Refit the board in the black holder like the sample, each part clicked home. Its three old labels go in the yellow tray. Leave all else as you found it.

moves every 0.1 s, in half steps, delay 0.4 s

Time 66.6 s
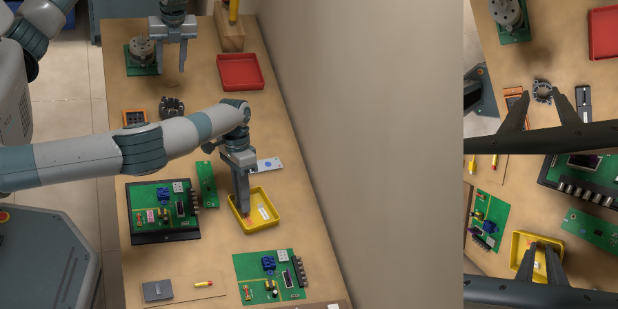C546 R543847532519590461461543581020e479757496 L487817629500600500598500520050e441750700

R475430514513504505500
R463424501525508509500
R447432485535510512500
R430448474543512514500
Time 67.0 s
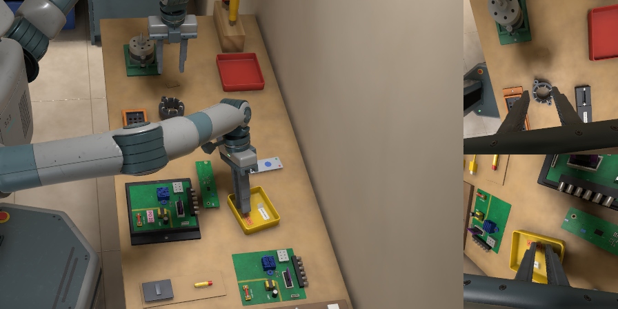C546 R543845532519590461461544581020e478755497 L487817629500600500598500520050e441750700

R414466466544512515500
R399480460546512516490
R388490454545512517500
R381494450545512517500e441514335
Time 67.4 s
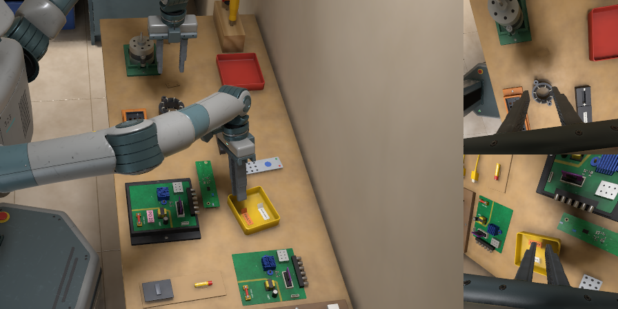C546 R536834533514595473463530588020e474748483 L487817629500600500598500520050e441750700

R376496448545512517500
R376496448545512517500
R380498449547514518500
R387500453547512518500
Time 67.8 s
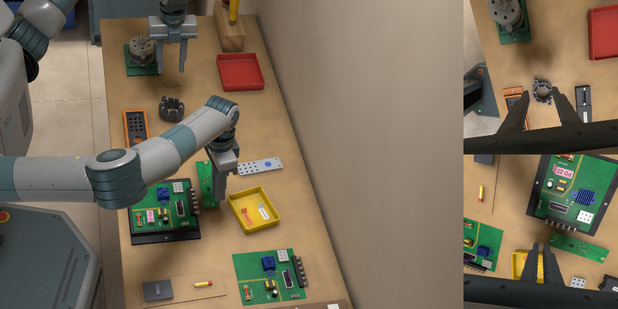C546 R518831525504600500468501595010e467748457 L487817629500600500598500520050e440751700

R399504460543512516500
R414508466538510514500
R431528472526506511500
R447544476e462542452
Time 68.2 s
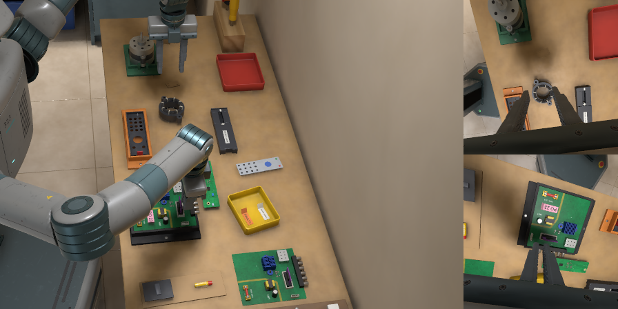C546 R501830518497597523475477594010e453754430 L487817629500600500598500520050e440751700

R465550488
R480546499
R491538509500500500500
R493532512
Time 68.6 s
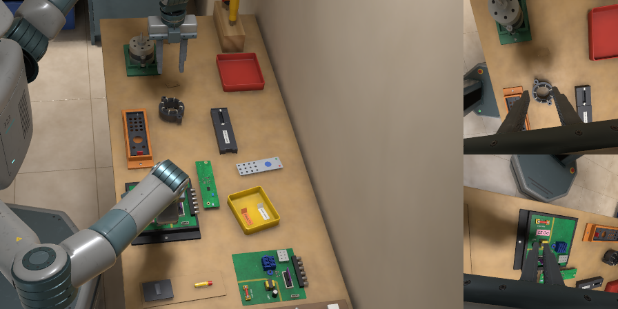C546 R488833512492590542482457589010e442764415 L487817628500600500598500520050e440751700

R495520509
R497510505
hold
hold
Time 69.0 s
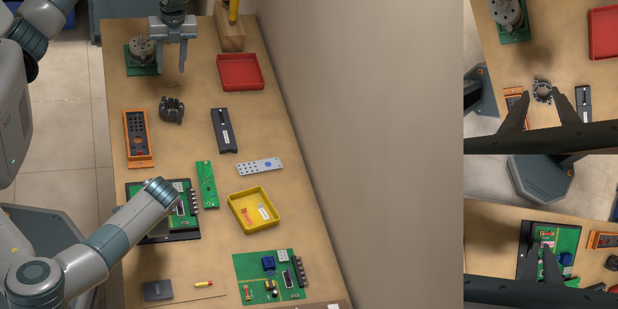C546 R484841512491590543482456588010e442767414 L487817629500600500598500520050e441751700

hold
R498498499500500500490
hold
hold
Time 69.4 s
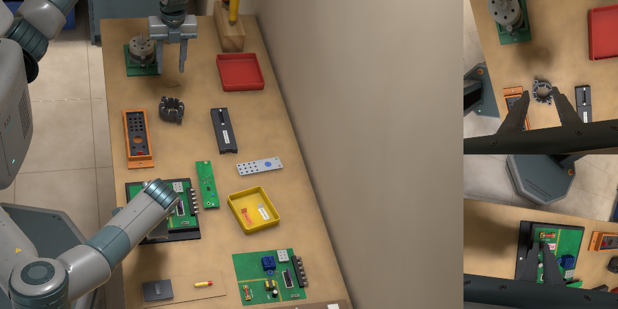C546 R484843513491590543482456588010e443767415 L487817629500600500598500520050e441751700

hold
R498500499
hold
hold
hold
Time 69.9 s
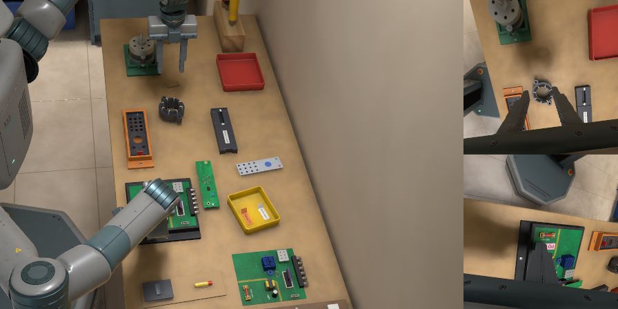C546 R484842513491590543482456588000e443767415 L487817629500600500598500520050e440751700

hold
hold
R499500502
hold
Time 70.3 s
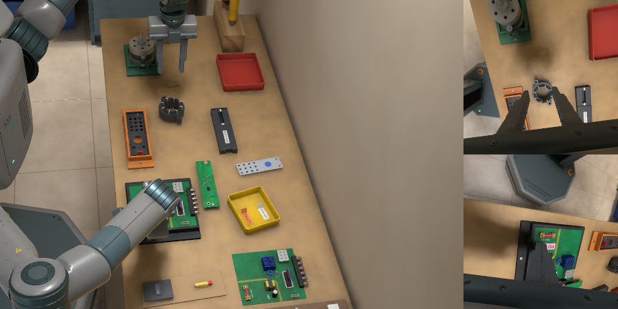C546 R484843513491590543482456588000e443768415 L487817629500600500598500520050e441751700

hold
R499494502490500497500
R498488504482500495500
R498468504474500493500
R500448504474498493500
R512422507482494495500e515436540
R533406511495490497500e513450534
R568416518505488498500e527474539
R598440525510486498500
